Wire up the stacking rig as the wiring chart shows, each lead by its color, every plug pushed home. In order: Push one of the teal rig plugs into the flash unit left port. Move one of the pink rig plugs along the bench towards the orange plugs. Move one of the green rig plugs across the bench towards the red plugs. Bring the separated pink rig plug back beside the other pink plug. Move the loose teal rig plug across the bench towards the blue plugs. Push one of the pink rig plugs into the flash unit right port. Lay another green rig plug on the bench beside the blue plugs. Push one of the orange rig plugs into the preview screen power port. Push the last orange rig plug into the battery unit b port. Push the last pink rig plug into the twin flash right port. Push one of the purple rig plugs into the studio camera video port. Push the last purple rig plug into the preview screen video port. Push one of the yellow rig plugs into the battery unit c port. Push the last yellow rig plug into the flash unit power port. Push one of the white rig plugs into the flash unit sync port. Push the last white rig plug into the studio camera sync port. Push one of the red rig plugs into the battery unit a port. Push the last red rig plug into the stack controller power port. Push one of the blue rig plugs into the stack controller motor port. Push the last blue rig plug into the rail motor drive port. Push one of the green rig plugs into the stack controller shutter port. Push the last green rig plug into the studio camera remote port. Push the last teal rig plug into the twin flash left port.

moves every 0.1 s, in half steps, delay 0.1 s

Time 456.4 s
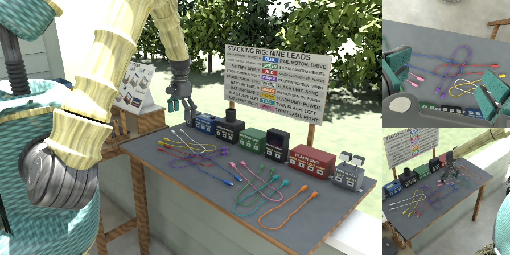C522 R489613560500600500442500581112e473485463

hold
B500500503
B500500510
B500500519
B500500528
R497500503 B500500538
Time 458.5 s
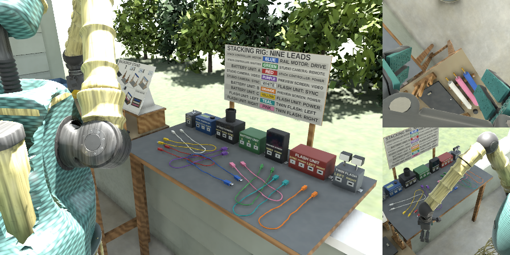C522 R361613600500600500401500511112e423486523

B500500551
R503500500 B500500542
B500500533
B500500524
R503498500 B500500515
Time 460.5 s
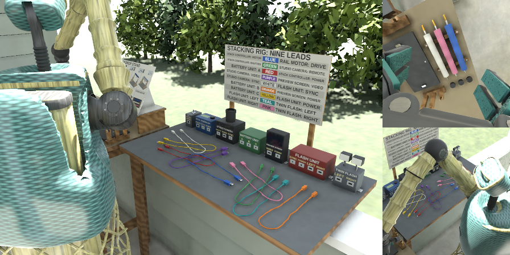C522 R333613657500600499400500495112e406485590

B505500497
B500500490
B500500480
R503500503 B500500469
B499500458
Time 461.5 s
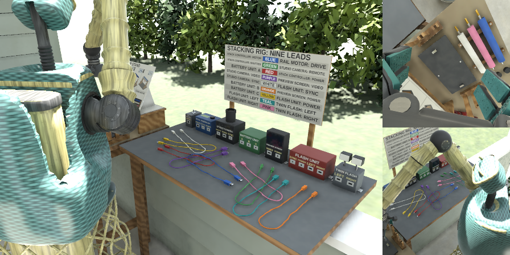C522 R381613664500600500403500524112e431485580

B500500423
B500500421
B500500422
B500500424
B500500427
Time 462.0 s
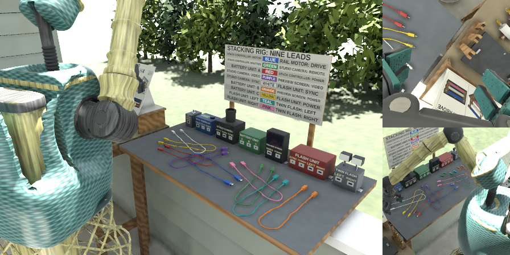C522 R428613656500600500414500551112e452485561

B500500434
B500500441
B500500448
R497500500 B500500457
B500500467
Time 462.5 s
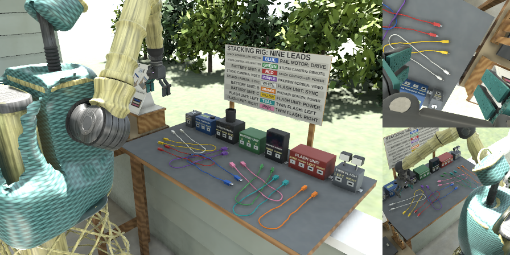C522 R460613642500600500427500568112e464485544

B500500478
R497500503 B500500488
R496500505
hold
hold
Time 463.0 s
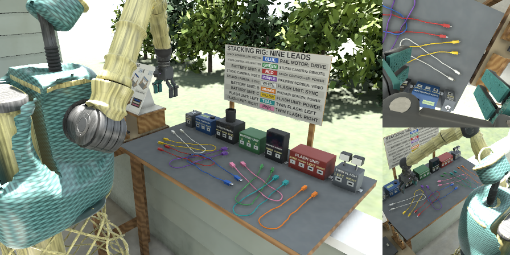C522 R466613639500600500430500572112e465486540

hold
R503500497500500500460
R515506486500500500460
R532514472500500500460
R556524453500500500460
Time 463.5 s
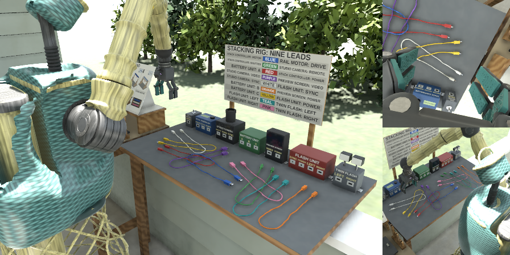C522 R469614636500600500430500571074e467485539

R578532438500500500465
R590538427
R595540421e564502457
R596540419e565506456
R599542419e561508457
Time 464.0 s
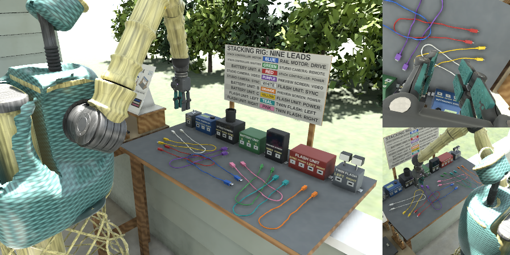C522 R493624616499600500430499571040e482485528

R599542419498502499500e558510458
R596540419
R596540419
R596540419
R599542419e559522453
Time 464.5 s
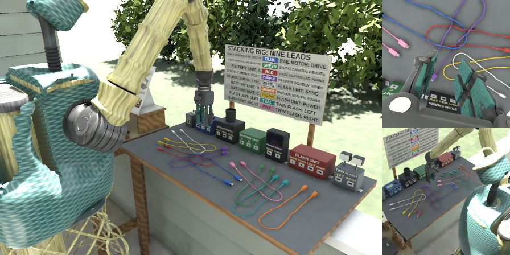C522 R520636594499600500431499572040e499489516

R599542419e560526452
R599542419e557526452
R595540421e553526454
R596540419498502499500e555530452
R598540421e553534451
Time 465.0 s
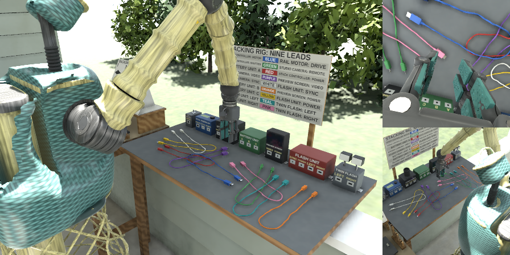C522 R547647572499600500431499572040e516498501

R599540422e552536449
R596542422e550540448
R598540421e549542447
R598540421e547544446
R598542421e546548447
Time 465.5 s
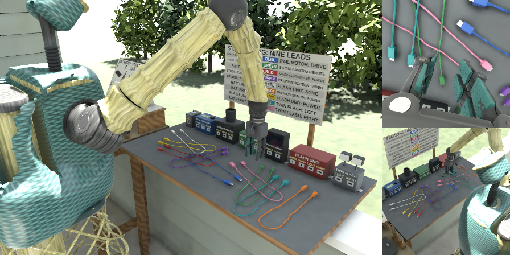C522 R574659550499600500431499573040e531510485

R592542424e540550450
R580536435e534544458
R567530447500502497500e529538467
R547524464
R528520477
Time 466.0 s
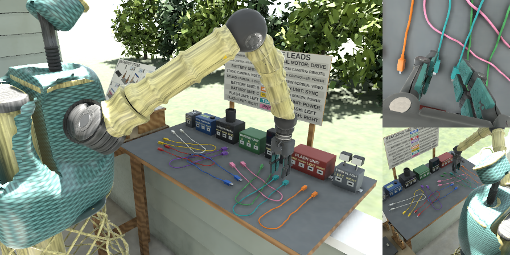C522 R594669533499600500432499573040e540522474

R513510491
hold
hold
hold
hold
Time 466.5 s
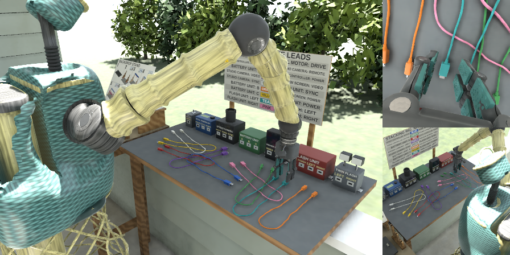C522 R596670532500600500432500573040e541523473

hold
R497498503
R496498505
hold
R499498502
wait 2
R500512500500496500492
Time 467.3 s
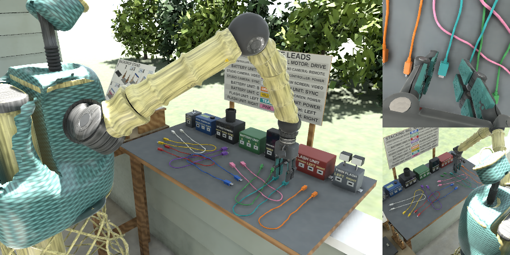C522 R596670532500600500432500573040e541523474

R502526501
R503528500500496500500
R500520500
R497516500
R497514500
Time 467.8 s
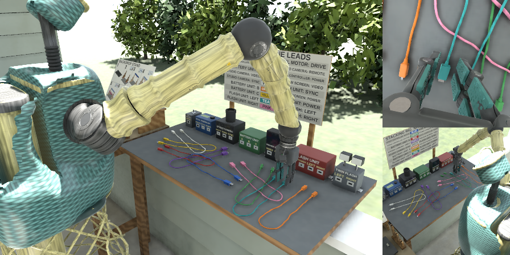C522 R596676532500600500430500571032e543527476

hold
hold
hold
hold
R499500502
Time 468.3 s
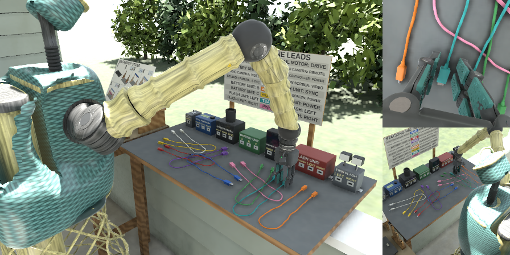C522 R596677532500600500430500571032e543527476

R499504502
R500508500
R500510500
R499510502
R497508500
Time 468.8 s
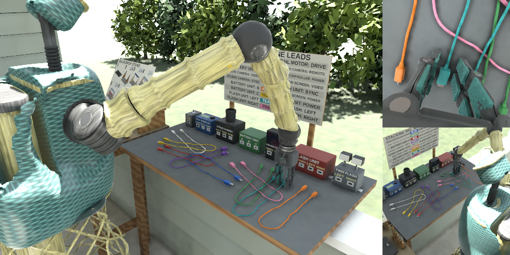C522 R596679532500600500430500571032e544529477

R498508499
R500498500
hold
hold
R497500500
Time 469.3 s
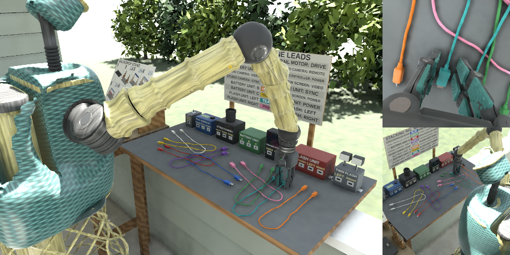C522 R596680533500600500430500571032e544529477

hold
hold
R500498500500500500468
R500496500
hold
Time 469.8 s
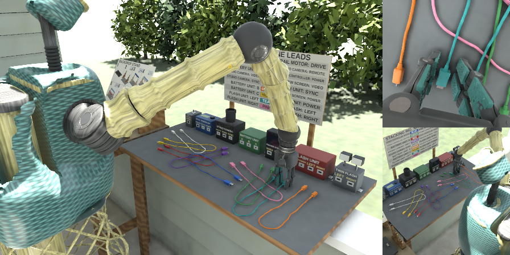C522 R596680532500600500430500571020e544529477

hold
hold
hold
hold
R497476500
R500454500
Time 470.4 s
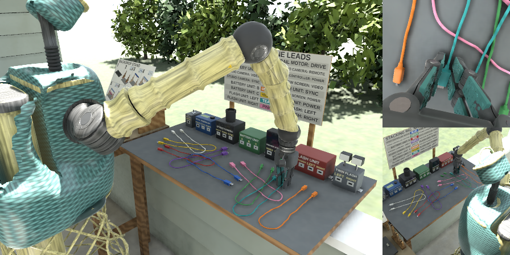C522 R596678532500600500430500571017e543527476

R506438502
R517436502
R550458503500502500500
R578488507500506500500e523538498
R585518515e532558515
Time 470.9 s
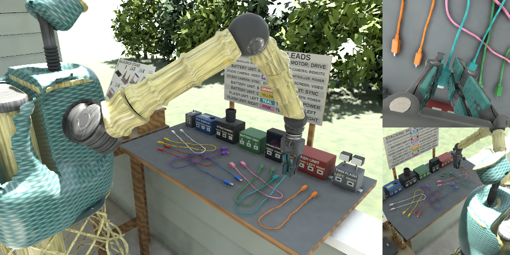C522 R606666533500600500431500573017e543526473

R574534524500502500500e533562529
R550532528e525550532
R527522524e515532526
R511512512e505516512
hold
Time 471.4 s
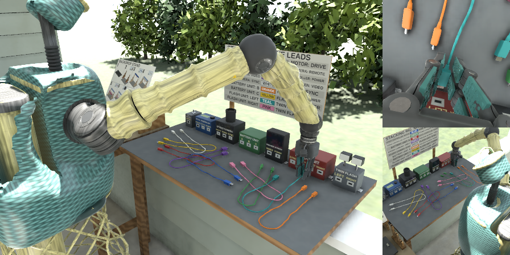C522 R619673538500600500432500573017e548538479

hold
hold
R502498510
R507496517
R510496519
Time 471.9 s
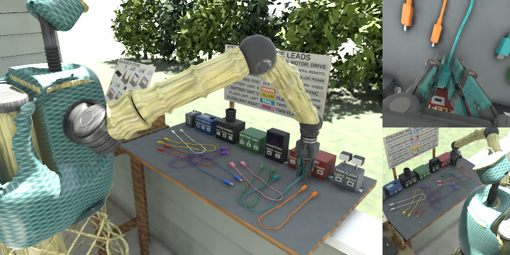C522 R620673540500600500432500573017e549538481

R511496518
R511496515
R511496515
R509498513
R508498509
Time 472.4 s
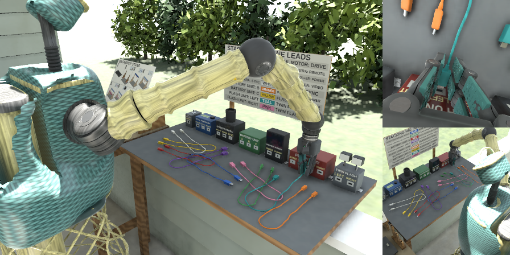C522 R623672544500600500432500573017e549541484

R508498509
R508498509
R509498511
R511498512
R512498513
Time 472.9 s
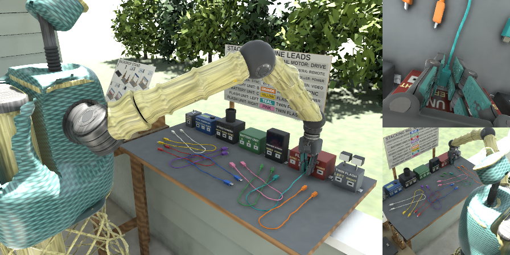C522 R625672546499600499432500573017e550543486

R514498515
R509498511
hold
hold
R503498503
R498498499503500497514
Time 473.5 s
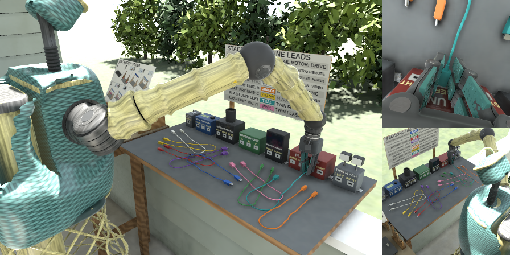C522 R626672546499600499432500573017e550543487

R496498499
hold
hold
R498496499
R494482492
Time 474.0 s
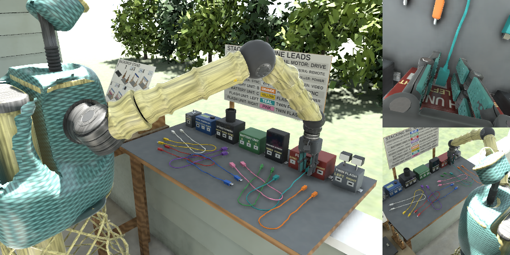C522 R625672546500600500432500573031e550542486

R487466491500502500509
R477462496500510500500e486466485
R468470504500520500500e484464497
R454484513498536499500e479458519
R441492526498552499500
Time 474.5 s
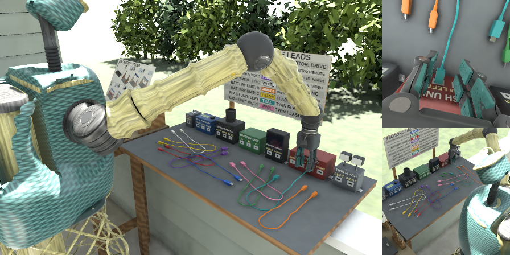C522 R620665545500600501441500581040e545532485

R427496535500566500500
R421498540499574502500
R417500541499578502500
R417502541500578500500
R417502541500578500500
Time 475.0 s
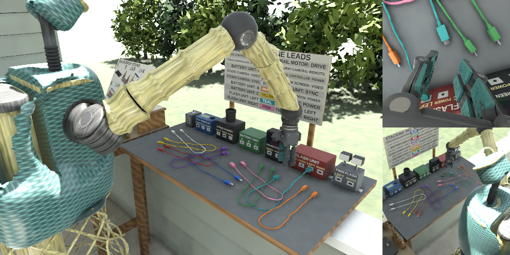C522 R599665555501600500503500600040e533519505

R419500541500578500500
R419502541500578500500e443472578
R418504543502578501500e440476578
R421504540502574501500e438480578
R425504538500570500500e437484575
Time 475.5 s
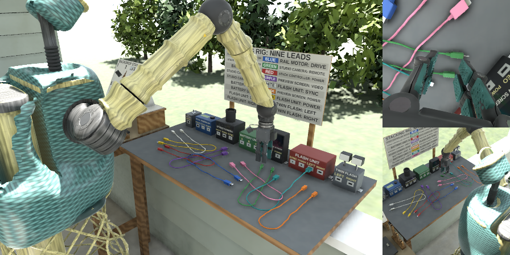C522 R577666566501600500570499571040e516511528

R434506533500560500500
R447506528500548500500
R462510520502532501500
R475510513502516501500
R486508504499506502500
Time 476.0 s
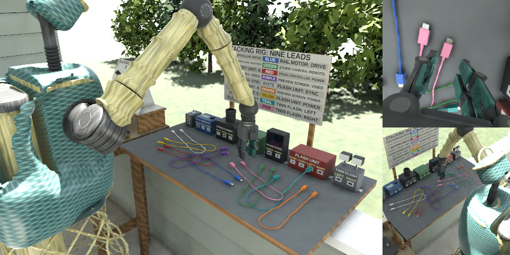C522 R562668574501600500594499534040e506510541

R494502500
hold
hold
hold
hold
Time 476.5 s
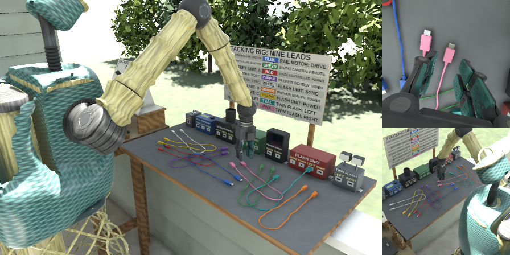C522 R561669574500600499595500532040e505510541

hold
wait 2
R500516500500500500490
R503530500
R503532500
R500526500503498500500
